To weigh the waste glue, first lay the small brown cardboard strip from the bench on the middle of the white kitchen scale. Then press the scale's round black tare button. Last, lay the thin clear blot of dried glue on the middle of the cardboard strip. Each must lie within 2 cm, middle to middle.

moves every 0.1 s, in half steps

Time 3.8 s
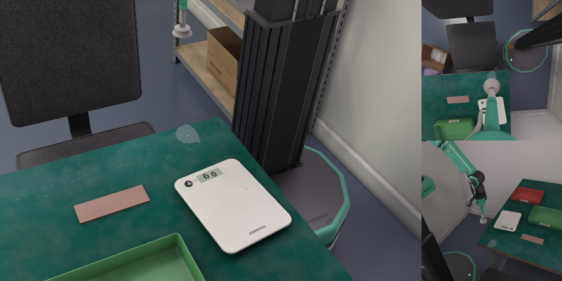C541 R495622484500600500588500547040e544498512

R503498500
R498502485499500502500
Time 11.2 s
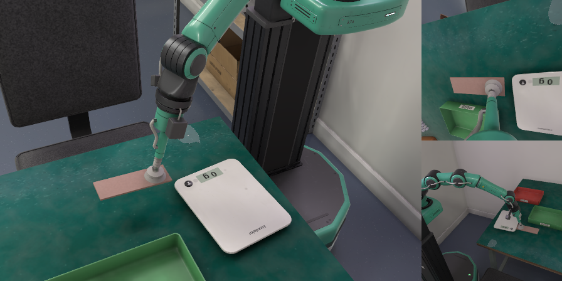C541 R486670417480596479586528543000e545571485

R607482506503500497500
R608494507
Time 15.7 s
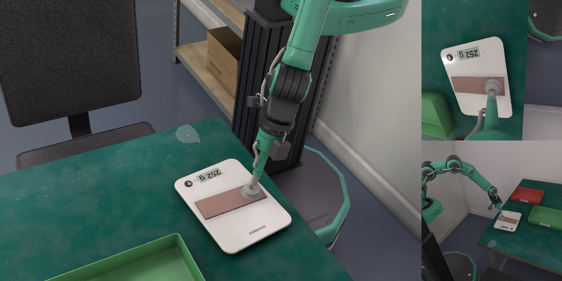C541 R535682419482597482586524544040e568557480

R500480506
R496462510
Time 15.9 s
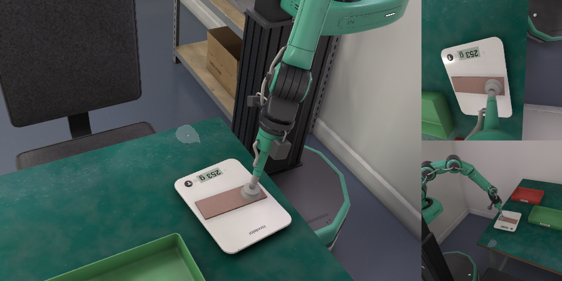C541 R535680419482597482586524544040e568556481

R470454516505500494500
R441456522512500489500
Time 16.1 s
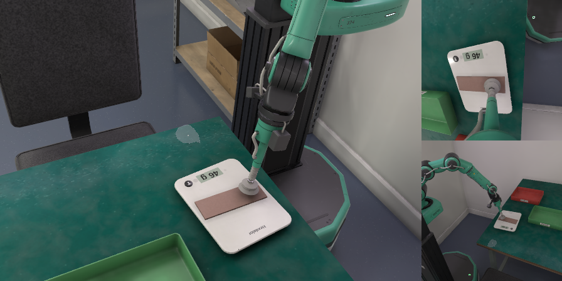C541 R533676421483597483587523545040e567553483

R415472524516500485500
R405492523516500482500
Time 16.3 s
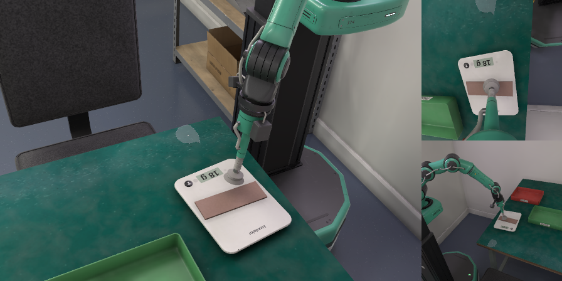C541 R524672423489599489588515546040e561554484

R408514520516500482500
R422528516515500486500
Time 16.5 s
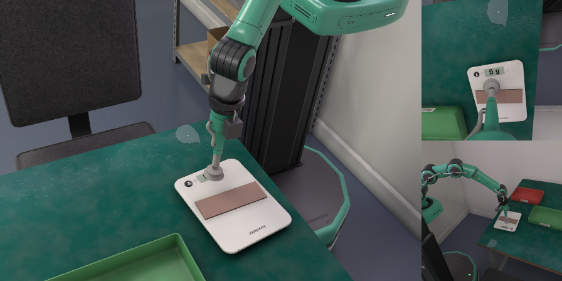C541 R513673426496600495589506546040e554561483

R453540512
R479542506
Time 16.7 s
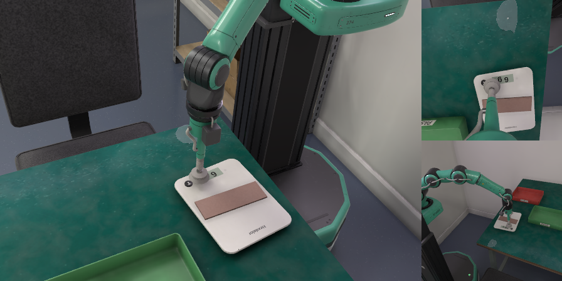C541 R507678427500600499589501546040e549569482

R495538503
R499534502
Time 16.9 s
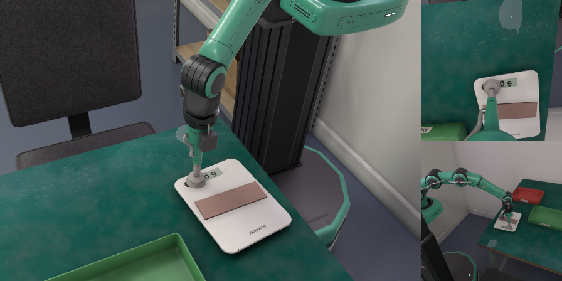C541 R506682427499600499589501546040e548572482

R502528501500500500500
R502524501
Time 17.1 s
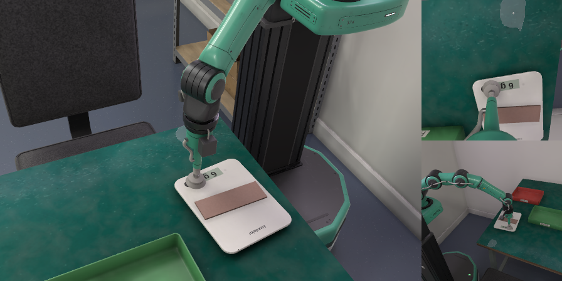C541 R506685427499600499589502546040e548575481

R502518501
R503512503
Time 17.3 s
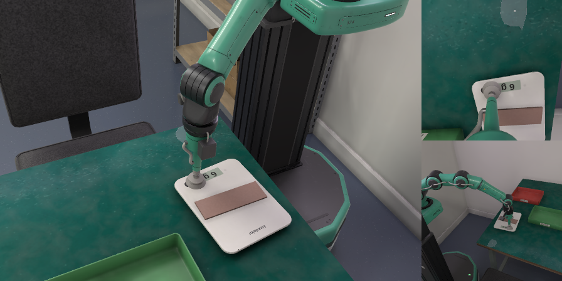C541 R506686427499600499589502546040e548576481

R503510503
hold
hold
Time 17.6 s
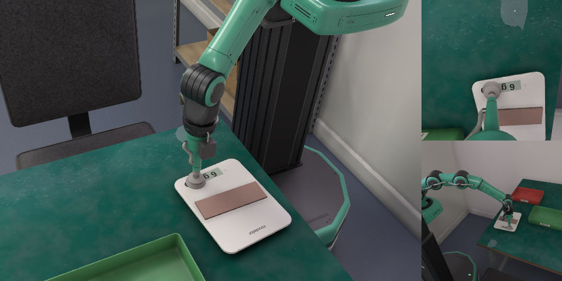C541 R506686427499600498589502546040e548576481

R503484503
R502460507
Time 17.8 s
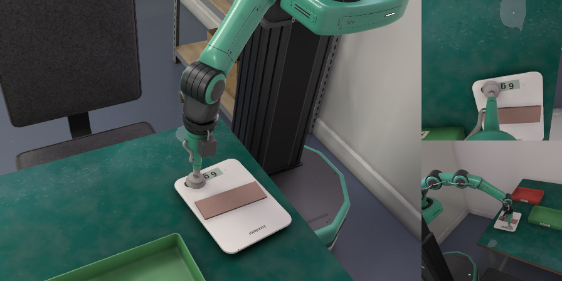C541 R506684427499600498589502546040e548575481

R499444523
R496442544
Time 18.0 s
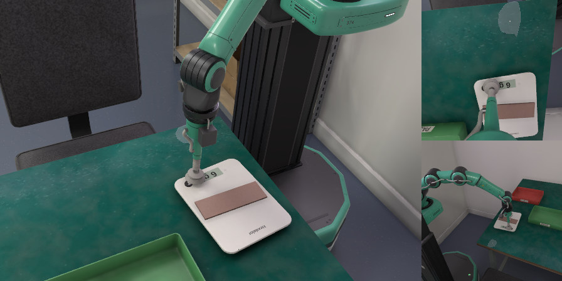C541 R506678430499600498589502546040e548569483

R490448566
R488460583
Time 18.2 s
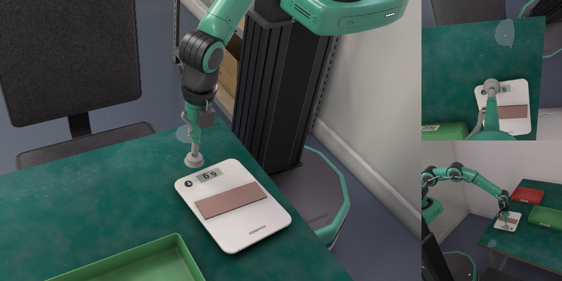C541 R504673438499600498589502546040e548561487

R487476590
R486488594
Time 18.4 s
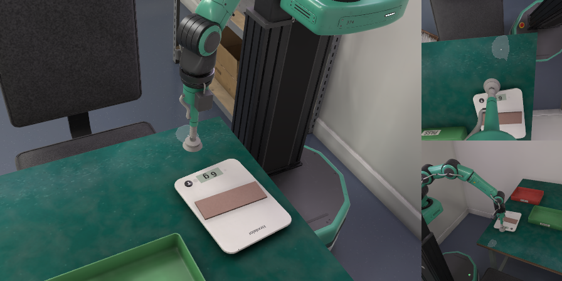C541 R503671446499600498589502546040e548555493

R486500594502500501500
R486508592
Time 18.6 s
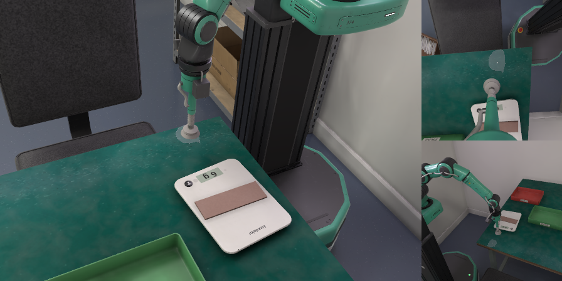C541 R502671459499600498589502546040e547551498

R490516579
R490520563
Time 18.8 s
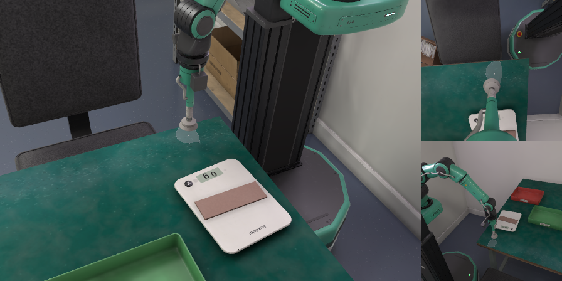C541 R501673467499600498589502546040e546549502

R494522543
R497522524
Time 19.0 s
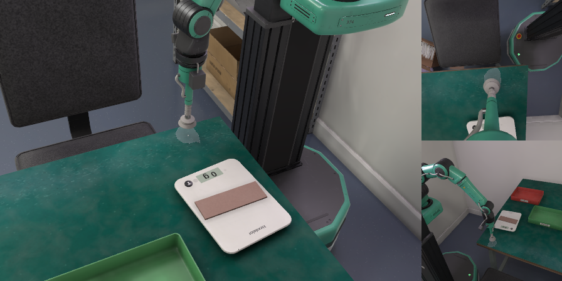C541 R500676471499600498589502546040e544549504

R499514510
hold
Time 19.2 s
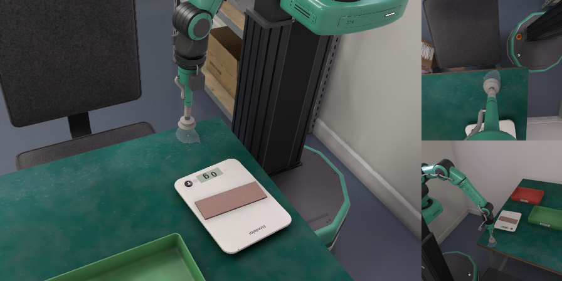C541 R500677472499600499589502546040e544550504

hold
R503498500
R503502500
